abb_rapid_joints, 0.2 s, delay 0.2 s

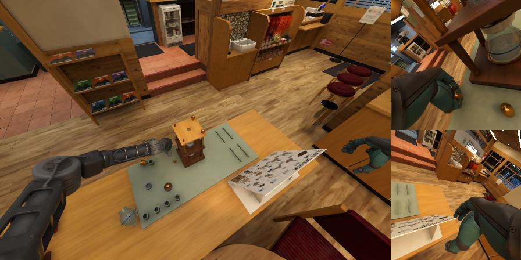R joints 79 84 -66 107 74 -70 31, 536 -458 411, 0 0 -100, 99 -11 0, 62, tips 15 8 125, 23 85 126, 6 85 126, -10 41 66. L joints 66 43 -104 73 38 -34 62, 635 299 28, 0 9 -100, -100 6 0, 7, tips 15 -35 124, 24 -62 125, 6 -53 124, -10 -40 62. Torso joints 497. Head 13 52. Camera 234 16 815, 61 13 -78, 22 -98 0
T_ROB_R: MoveAbsJ [78.7,83.8,-66.3,106.9,74.3,-70.2,30.6], vmax, fine, tool0;
T_ROB_R: g_MoveTo 62.0;
T_ROB_R: Set_thumb [14.8,8.2,124.6];
T_ROB_R: Set_index [23.5,85.1,125.9];
T_ROB_R: Set_middle [6.2,85.2,125.7];
T_ROB_R: Set_ring [-9.9,40.5,65.8];
T_ROB_L: MoveAbsJ [66.4,42.5,-103.6,72.7,37.6,-34.0,61.6], vmax, fine, tool0;
T_ROB_L: g_MoveTo 7.2;
T_ROB_L: Set_thumb [15.2,-35.3,123.6];
T_ROB_L: Set_index [23.9,-61.6,125.5];
T_ROB_L: Set_middle [5.8,-53.4,124.2];
T_ROB_L: Set_ring [-9.9,-40.3,62.1];
Set_torso [497.4];
Set_head [12.6,51.6];

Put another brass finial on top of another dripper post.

T_ROB_R: MoveAbsJ [78.7,83.8,-66.2,106.9,74.4,-70.3,30.5], vmax, fine, tool0;
T_ROB_R: g_MoveTo 61.9;
T_ROB_R: Set_thumb [14.8,8.5,124.6];
T_ROB_R: Set_index [23.4,85.3,125.9];
T_ROB_R: Set_middle [6.2,85.4,125.7];
T_ROB_R: Set_ring [-9.9,40.5,65.9];
T_ROB_L: MoveAbsJ [74.6,48.5,-104.3,83.5,43.6,-40.5,57.9], vmax, fine, tool0;
T_ROB_L: g_MoveTo 0.0;
T_ROB_L: Set_thumb [16.5,-41.4,121.7];
T_ROB_L: Set_index [22.9,-53.8,123.6];
T_ROB_L: Set_middle [5.9,-52.3,123.9];
T_ROB_L: Set_ring [-9.9,-40.8,57.8];
Set_head [12.4,51.7];
